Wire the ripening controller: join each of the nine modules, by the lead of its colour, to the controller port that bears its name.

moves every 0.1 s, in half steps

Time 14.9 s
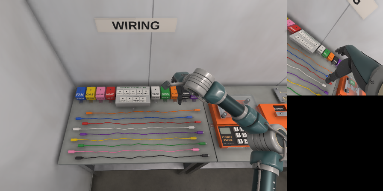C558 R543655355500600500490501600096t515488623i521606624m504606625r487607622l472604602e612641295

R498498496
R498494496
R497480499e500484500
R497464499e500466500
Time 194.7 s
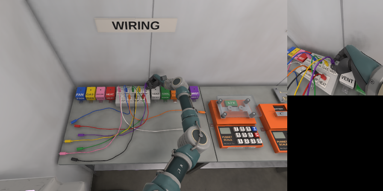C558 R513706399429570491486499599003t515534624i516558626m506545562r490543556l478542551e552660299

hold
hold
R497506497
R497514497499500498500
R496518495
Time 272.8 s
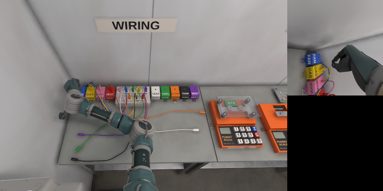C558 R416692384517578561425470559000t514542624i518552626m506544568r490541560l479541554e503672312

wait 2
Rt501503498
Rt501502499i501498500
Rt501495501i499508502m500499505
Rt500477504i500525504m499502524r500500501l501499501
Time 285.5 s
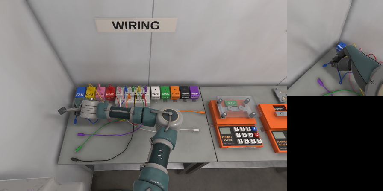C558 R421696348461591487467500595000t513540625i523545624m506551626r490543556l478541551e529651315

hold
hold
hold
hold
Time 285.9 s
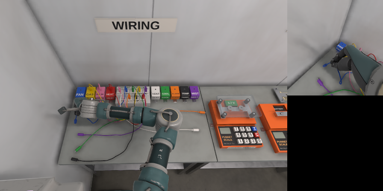C558 R421696348461591487468500595000t513540625i523545624m506551626r490543556l478541551e529651315

R489502500500514500500
R481506501500528500500
R479510502500536500500
R486512502502536499500
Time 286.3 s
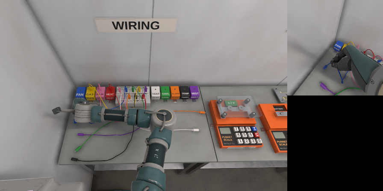C558 R418698350459591495487500599000t513540625i523545624m506551626r490543556l478541551e524654316

R496516500502538499500e469516504
R503518497500538500500
R510520492500536500500
R514524492502536499500
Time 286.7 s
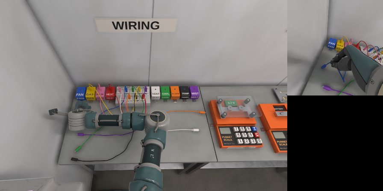C558 R419701349459591506514499599000t513540625i523545624m506551626r490543556l478541551e518658316

R520530490502530499500
R523532488499524498500
R528534489
R528532489e524510490
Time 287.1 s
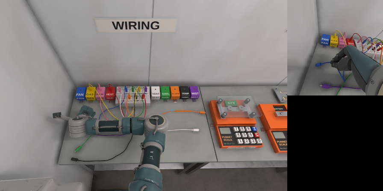C558 R425708348461591512527499596000t513540625i523545624m506551626r490543556l478541551e518663314

R530534488
R530534488502500499500
R528536489
R528536489
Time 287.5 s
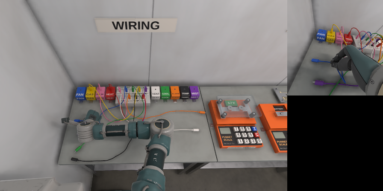C558 R431716345462592512528499596000t513540625i523545624m506551626r490543556l478541551e524666311

R524534490
R520534492
R512528493e514508492
R508524494e508504494
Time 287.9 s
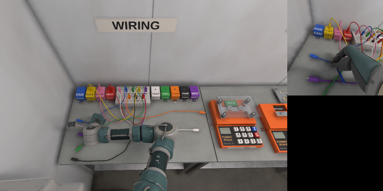C558 R435722344461591512527499596000t513540625i523545624m506551626r490543556l478541551e528669309

R503512497
hold
hold
hold
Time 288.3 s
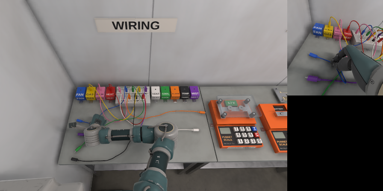C558 R435723344462592512527499596000t513540625i523545624m506551626r490543556l478541551e529669308

hold
R497500499
R498500501
hold
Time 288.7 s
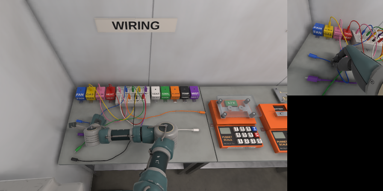C558 R435723344462592512527499596000t513540625i523545624m506551626r490543556l478541551e528669308

hold
hold
Rt503515495i499498499m500493496r499499501
Rt502501498i502511503m501505499r500497503l500499501
Rt502485499i502521503m500518499r500499505l501498505
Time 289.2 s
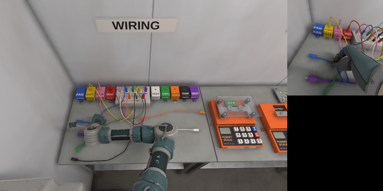C558 R435723344462591512527499596000t514541625i523547625m507552626r490542557l478541551e529669308

Rt501479499i501526501m500522499r500499506l501498508
Rt500479500i500520499m499519500r500499504
Rt500489500m500508500r500500502
Rt500497500r500500502
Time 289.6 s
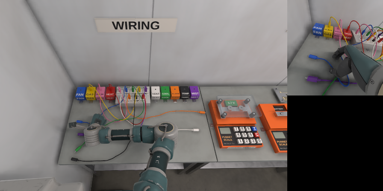C558 R435723344462591512527499596040t515519624i524573626m506575625r490541563l479539559e529669308

Rr500500502
Rr500500502
Rr500500502
hold
Rr500499501
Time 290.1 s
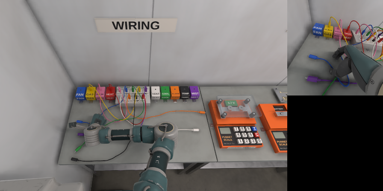C558 R435723344462591512527499596040t515519624i524574626m507575625r490540566l479539559e529669308

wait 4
R497488497
R497470497501500502500
R494452500501494508500
R489442505503486518500e530474500
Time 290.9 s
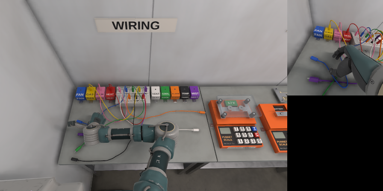C558 R435718344459590512526499597040t515519624i524574626m507575625r490540566l479539559e530668309

R478444509503484523500
R464454513503484523500
R460472512503488518500
R463484511503492512500
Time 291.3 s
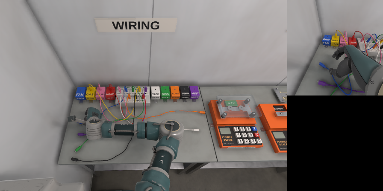C558 R428708347445583509516500599040t515519624i524574626m507575625r490540566l479539559e533665309

R477492507500496506500
R490496502
hold
hold
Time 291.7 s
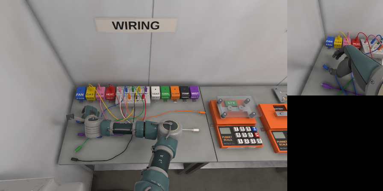C558 R425707348442581508514501599040t515519624i524574626m507575625r490540566l479539559e531665309

Rt500499500i499502500m500499500
Rt500493501i498509501m499491497
Rt499482501i495520501m498475478
Rt500474499i495526498m499471459
Rt500476497i493521496m502481460
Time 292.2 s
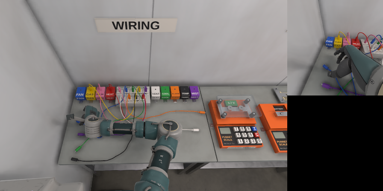C558 R425707348442581508514500599054t515502625i520595627m505549602r490540566l479539559e531665309

hold
Rt500494499m500500489
Rm500500495
Rm500500497
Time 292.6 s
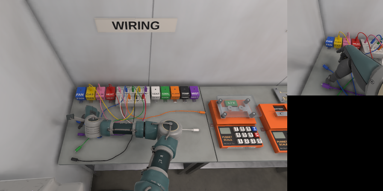C558 R425707348442581508514500599072t515488623i515606623m506544576r490540566l479539559e531665309

hold
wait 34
R497500497i500497501
R493500492501508502500t500505501i500487502
R488504486502516504500t500511501i500482502
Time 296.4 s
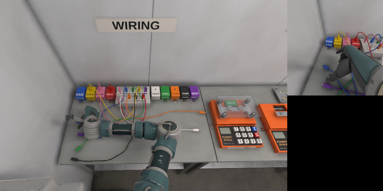C558 R424707347442581510517500598064t515491624i515597625m506543575r490540566l479539559e531666309

R484514483502524504500t500512501i500486501e467528498
R484524483502528504500t500512500i500489500e462534496
R482532483502528504500t500512500i500489500e458540491
R484534487502526504500t500512500i500489500e459540489
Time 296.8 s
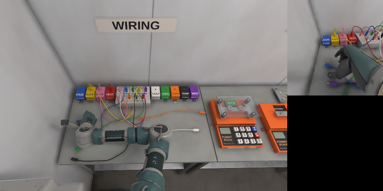C558 R421712345442579522536500593039t515507624i515580626m506543575r490540566l479539559e523673308

R486530493502520504500t500512500i500488500
R488522496503512501500t500511500i500488500
R493512499t500510500i500494500
Rt500509500i500495500
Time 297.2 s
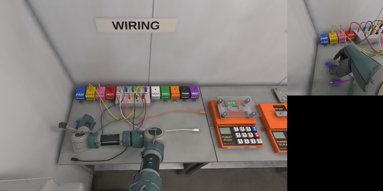C558 R420716344444578527543500590020t515521625i515569626m506543575r490540566l479539559e518678306

Rt501503499i501493498
Rt502521494i504475491m500500498r500501498l500500499
Rt500503500i499500500m500501500r500501500l500500501
Rt501511498i501493498m500500499r500500499l500500499
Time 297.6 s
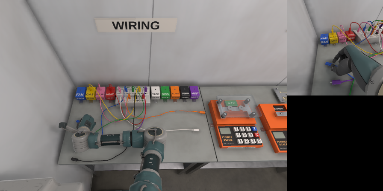C558 R420716344444578527543500590003t516532623i517557623m506544574r490541565l479539559e518678306

Rt502522491i503484492m500500497r500500497l500500498
Rt499495502i498508502m500500501r500500501l500500501
Ri498516505m500500502l500500501
Rm500500502r500500502
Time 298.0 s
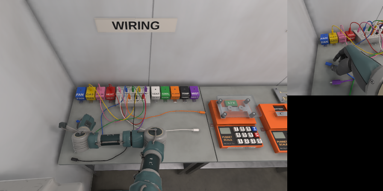C558 R420716344444578527543499590008t515530624i515563625m506543575r490540566l478539559e518678306

Rt500495501
R498502501
R489514509
R477528518498502501500
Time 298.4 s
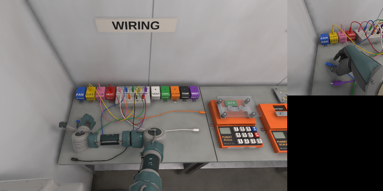C558 R418718346444578527543500590012t515528625i516566625m506543575r490540566l478539559e517679306

R471538518
R473540513e472512496
R483536507e481508497
R491526504e488506496
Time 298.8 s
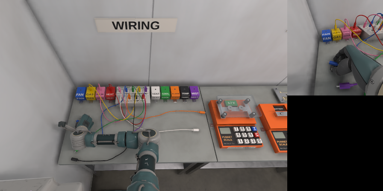C558 R414726349443578527544500590012t515528625i516566625m506543575r490540566l478539559e512681306

R496514500
hold
Rt498499500i499500500
hold
Rt498503500i499498500
R499504498t499505500i500495500
R499502498
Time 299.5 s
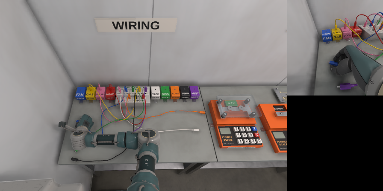C558 R414726349443578527543500590010t516530625i515565626m506543574r490540566l478539559e511681305

R498502496t499505500i500494500
Rt499505500i501494500
Rt499505500i501494500
Rt499505498i501494498
